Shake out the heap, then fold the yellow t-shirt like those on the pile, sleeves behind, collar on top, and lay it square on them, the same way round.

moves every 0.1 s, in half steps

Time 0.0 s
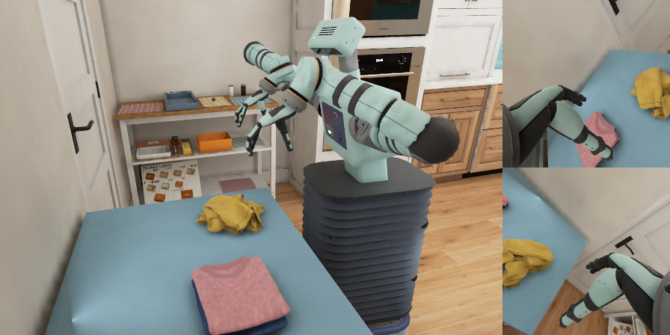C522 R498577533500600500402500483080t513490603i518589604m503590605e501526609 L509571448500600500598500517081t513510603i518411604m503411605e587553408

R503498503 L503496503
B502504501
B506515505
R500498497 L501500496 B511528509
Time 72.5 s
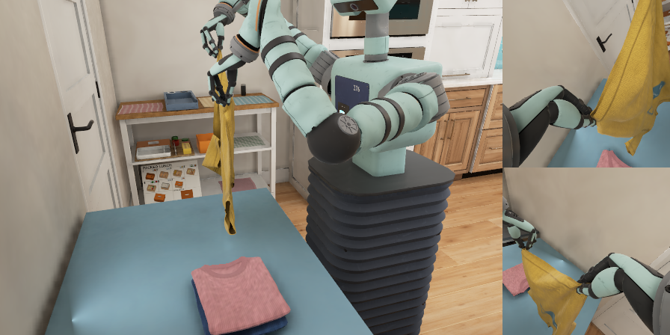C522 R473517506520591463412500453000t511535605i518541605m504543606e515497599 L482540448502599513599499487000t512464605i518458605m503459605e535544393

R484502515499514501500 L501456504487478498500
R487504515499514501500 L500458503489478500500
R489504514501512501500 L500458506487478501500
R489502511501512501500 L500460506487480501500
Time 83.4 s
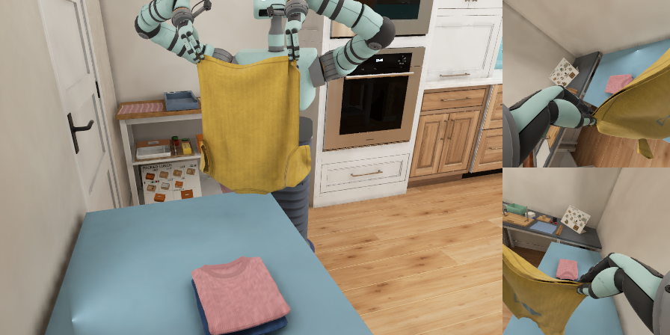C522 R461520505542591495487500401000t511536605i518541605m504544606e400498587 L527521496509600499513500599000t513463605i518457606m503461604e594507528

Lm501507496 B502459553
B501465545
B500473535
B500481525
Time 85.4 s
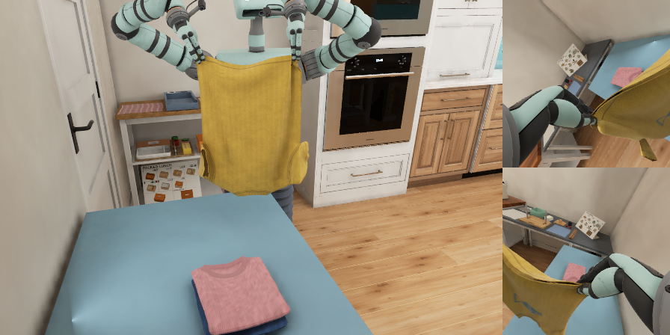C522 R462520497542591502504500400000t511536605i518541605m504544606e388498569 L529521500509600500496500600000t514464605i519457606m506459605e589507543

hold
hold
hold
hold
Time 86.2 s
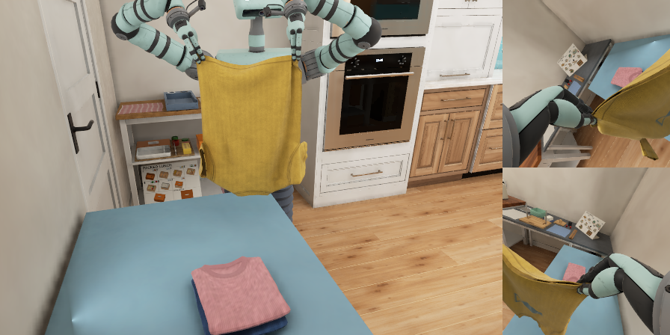C522 R462520497542591502504500400000t511536605i518541605m504544606e388498569 L529521500509600500496500600000t514464605i519457606m506459605e589507543

hold
hold
hold
hold
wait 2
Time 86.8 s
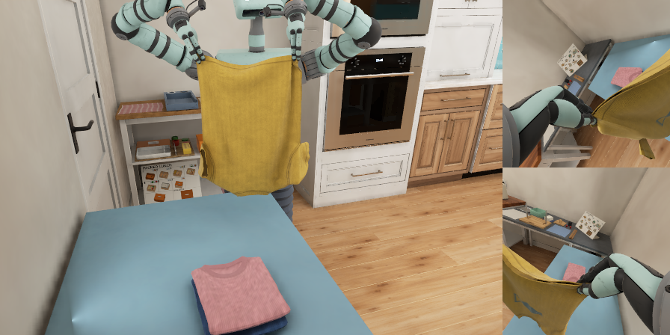C522 R462520497542591502504500400000t511536605i518541605m504544606e388498569 L529521500509600500496500600000t514464605i519457606m506459605e589507543

R500498489496502501500 L499498493497500500500
R497500475493502501500 L496500482493500499500
R497500469493502501500 L496502476492500500500
R497500466491504503500 L497502475492500500500
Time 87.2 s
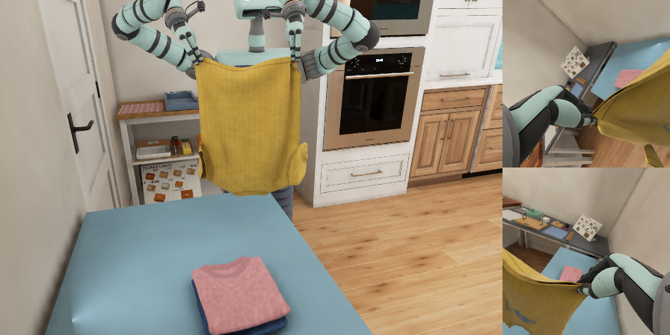C522 R461521491541591497502496400000t511536605i518541605m504544606e389498567 L528521495509599496496505600000t514464605i519457606m506459605e588509541

R497502466490504501500 L497502475490498498500
R497502466489504503500 L496502473489498500500
R496502462489506503500 L495502472489500500500
R495502458489506503500 L495500469489500500500e483532483
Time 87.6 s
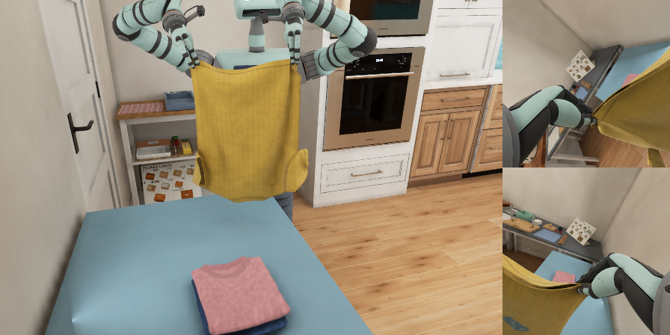C522 R460522482539591489499488401000t511536605i518541605m504544606e391499563 L526522488510599488495512599000t514464605i519457606m506459605e585513539

R496502453486506503500e507504487 L493502465487498498500e479534481
R496502450486506503500 L493504462486498500500
R498502449486506503500 L493504462486500500500
R496504448486506503500 L493504462484500498500
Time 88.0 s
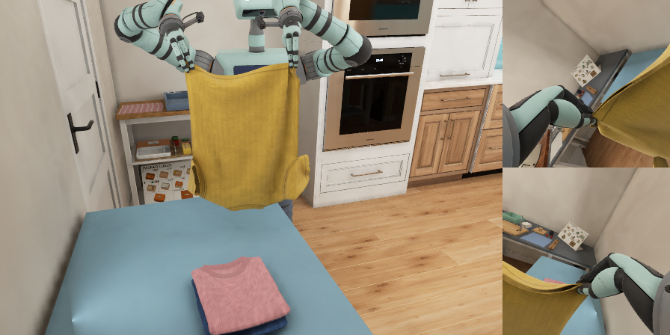C522 R459523471537591479496479402000t511536605i518541605m504544606e395499559 L525523479510597480495520598000t514464605i518457606m507459605e581520536

R495504446486506503500 L493504459484498498500
R493504445484506504500 L493504456484498498500
R495502443483506503500 L492504457483500500500
R495504443483508503500 L492504457483500500500
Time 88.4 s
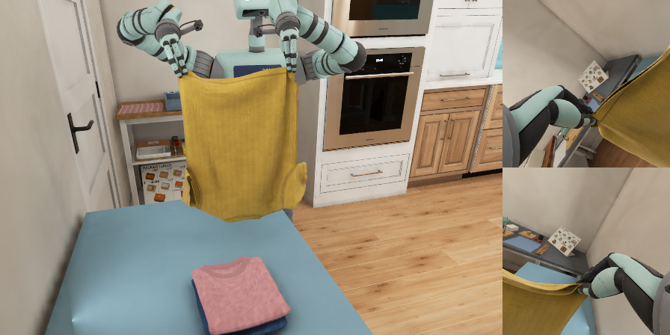C522 R457525458534589468492469405000t511536605i518541605m504544606e399502553 L523525469511595469494532595000t514464605i518457606m507459605e577524533

R496504445484508504500 L493504459484498498500
R498504446484506504500 L493504459484498498500
R496502448486506503500 L493504462486500500500
R495502452486506503500 L493504465486500500500
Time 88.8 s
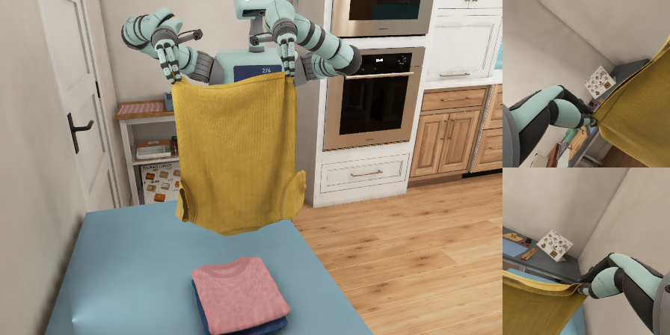C522 R455526443529585456488458410000t511536605i518541605m504544606e404505546 L520526457512590459494542590000t514464605i518457606m507460605e573527532

R495502455486506503500 L495502466486500500500
R498502458487506501500 L496502467486500500500
R498500460487506501500 L493502470489498500500
R498502463489504503500 L496502473489498500500
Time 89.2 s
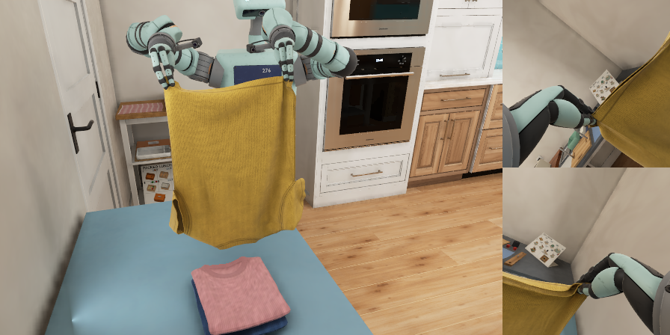C522 R454527432526581448485450415000t511536605i518541605m504544606e409508541 L519527449513586451493550586000t514464605i518457606m506460605e569528532

R497500466489504503500 L496500476489500500500
R497500469489504503500 L496500476492500500500
R499502470491504503500 L497500477492500500500
R499500473493504501500 L499500482492500500500
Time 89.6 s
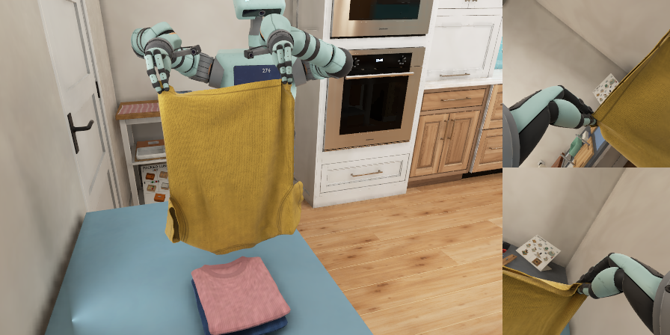C522 R453528424523578442484444419000t511536605i518541605m504544606e414512537 L517528443514583445493556583000t514464605i518457606m506460605e566528531

R500498486 L500500492494500500500
hold
R501494504497500500500 L501496504
hold
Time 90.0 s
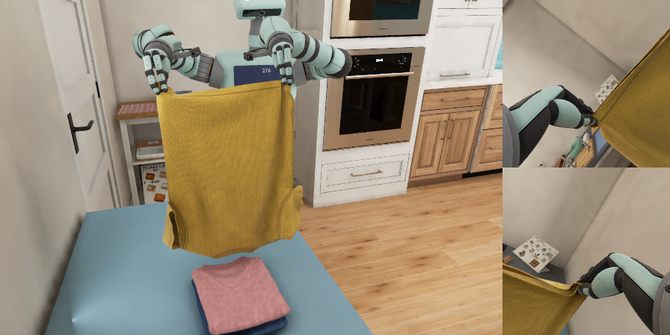C522 R453528423523577440484443420000t511536605i518541605m504544606e416513536 L517528442514582444493557582000t514464605i518457606m506460605e565529531

hold
hold
hold
hold
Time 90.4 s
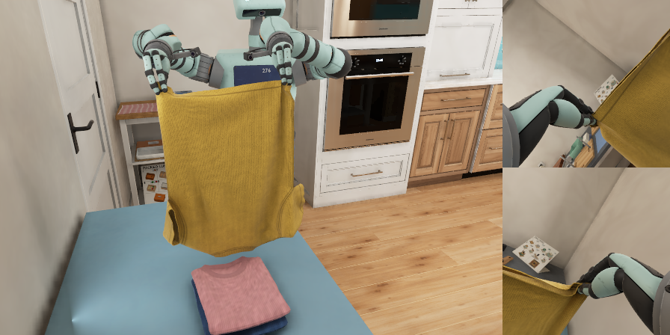C522 R453528423523577440483443420000t511536605i518541605m504544606e416513536 L517528441514582444493557582000t514464605i518457606m506460605e565529531

hold
hold
hold
hold
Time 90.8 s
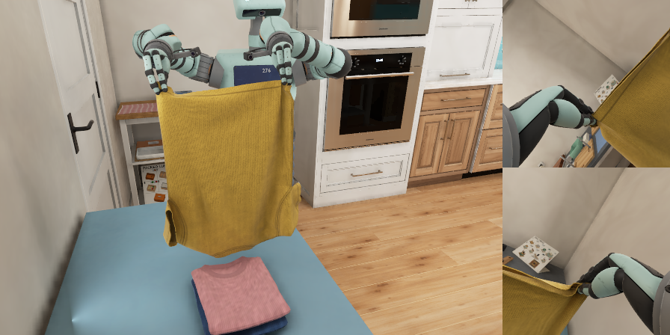C522 R453528423523577440483443420000t511536605i518541605m504544606e416513536 L517528442514582444493557582000t514464605i518457606m506460605e565529531

hold
hold
hold
hold
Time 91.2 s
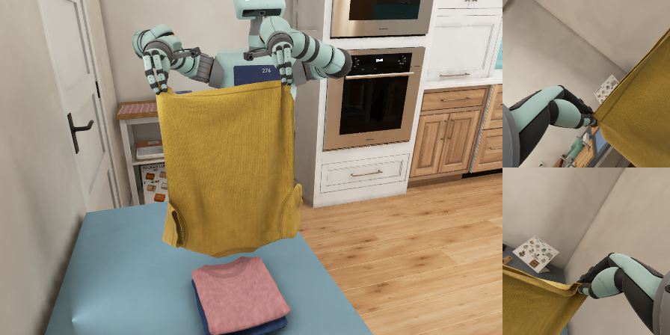C522 R453528423523577440483443420000t511536605i518541605m504544606e416513536 L517528441514582444493557582000t514464605i518457606m506460605e565529531

hold
hold
hold
hold
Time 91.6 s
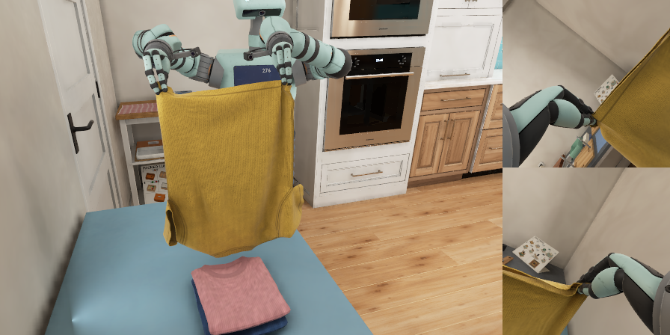C522 R453528423523577440483443420000t511536605i518541605m504544606e416513536 L517528442514582444493557582000t514464605i518457606m506460605e565529531

hold
hold
hold
hold
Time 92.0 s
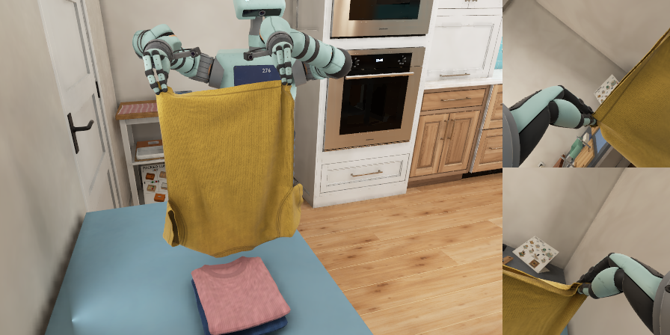C522 R453528423523577440483443420000t511536605i518541605m504544606e416513536 L517528442514582444493557582000t514464605i518457606m506460605e565529531

hold
hold
hold
hold
hold
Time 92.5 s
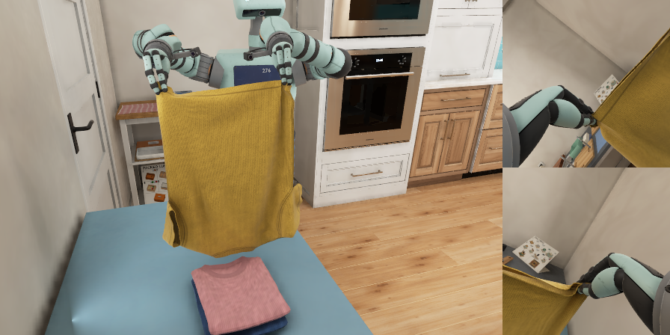C522 R453528423523577440483443420000t511536605i518541605m504544606e416513536 L517528442514582444493557582000t514464605i518457606m506460605e565529531

hold
hold
hold
hold
hold
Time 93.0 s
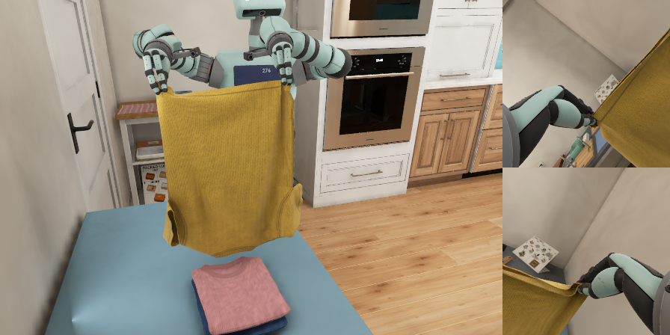C522 R453528423523577440483443420000t511536605i518541605m504544606e416513536 L517528442514582444493557582000t514464605i518457606m506460605e565529531

hold
hold
hold
hold
R503500506 L503498506
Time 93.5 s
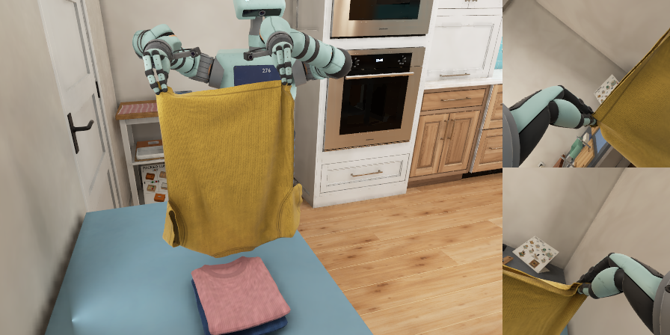C522 R453528423523577440483443420000t511536605i518541605m504544606e416513536 L517528442514582444493557582000t514464605i518457606m506460605e565529531

R501512510 L501512507
R498524513500496500500 L500526511500498500500
R497532517500494500500 L498532516
R496534518 L496532518500498500500
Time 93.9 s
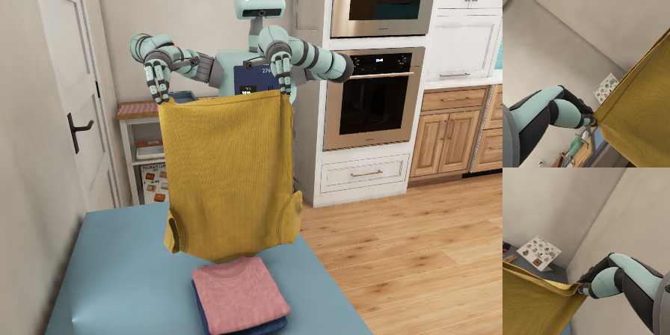C522 R452535425524577441485442420000t511536605i518541605m504544606e413515537 L517535444514582444492557582000t514464605i518457606m506460605e566532531

R496532521500496500500 L496532521
R496532524501494501500 L496530524500498500500
R493530530503492500500 L495528530503498500500e506516500
R493528535504492499500 L493530535504496501500e503516500
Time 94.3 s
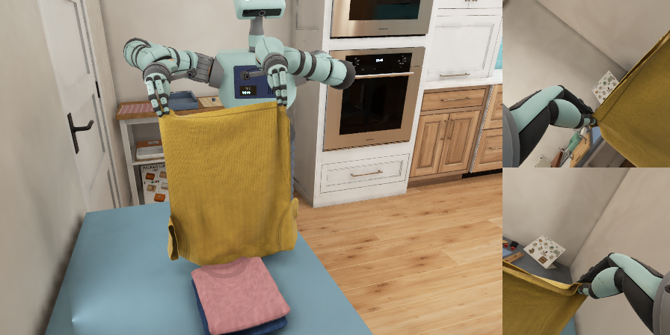C522 R451541429526577442489443418000t511536605i518541605m504544606e406518539 L515541448515582445491557582000t514464605i518457606m506460605e568537531

R491528542504492499500 L490528541504496501500
R488528548506492500500 L487528547506498500500
R485530551506492500500 L487530549506496500500
R487534552503492500500 L488532551504496501500
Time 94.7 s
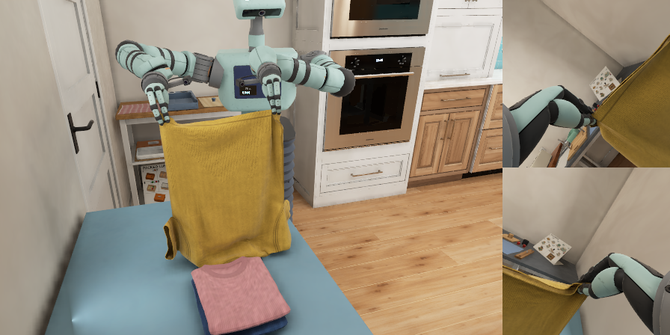C522 R448549440530579447494446416000t511536605i518541605m504544606e397520545 L512550459516584448488554584000t514464605i518457606m506460605e569543531

R488536551503490500500 L488536551504498501500
R488538548506486500500 L487538549504498501500e497532503
R488538548506484500500 L487538549506498500500e496532504
R487538549504486501500 L488540548506498500500e491536506
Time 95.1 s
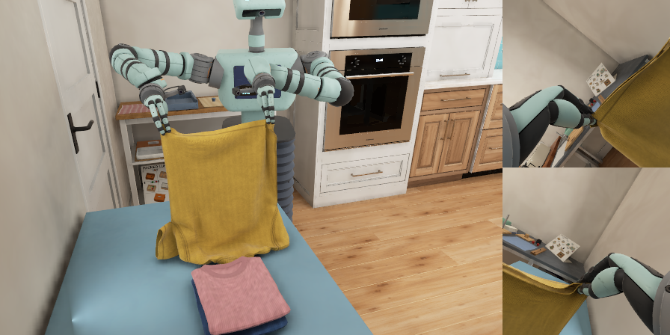C522 R445559451535581453502449414000t510536605i518541605m504544606e389523552 L509559470516586451487551585000t514464605i518457606m506460605e569551532

R487540547504486501500 L490540547e490538507
R488540545503486500500 L490540547503498500500e490540507
R490538544504488499500 L490538544504496501500e489538508
R491536540504490499500e480522522 L490536541e487538510
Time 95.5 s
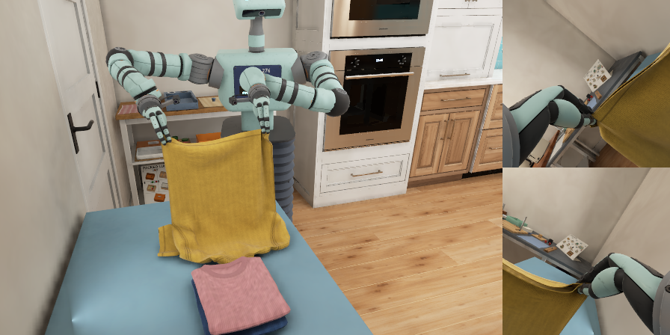C522 R442567460539582458509451413000t510536605i518541605m504544606e383526558 L506567478516587453486549586000t514464605i518457606m506460605e567560534

R493532538503492500500e483528520 L493534538503498500500
R493534538501494501500e484528518 L493532535
R491530534501494501500e486530517 L494530534
R494528531 L493530532503500500500
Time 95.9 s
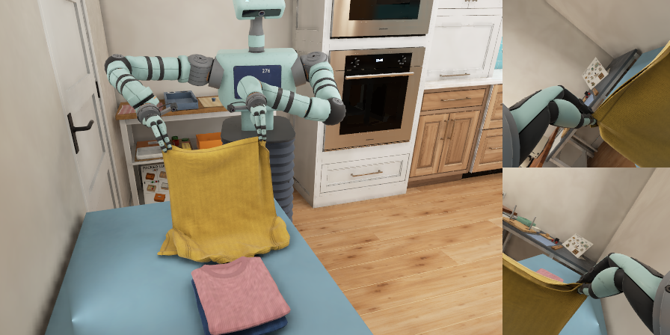C522 R439576468541583461514453413000t510536605i518540605m504544606e379532564 L504576487516588455485548587000t514464605i518457606m506460605e565569537

R494528528500496500500 L494526528
R494526525e490526515 L496524527
R496524527e491530514 L496524527
R496520524e490530518 L496522524
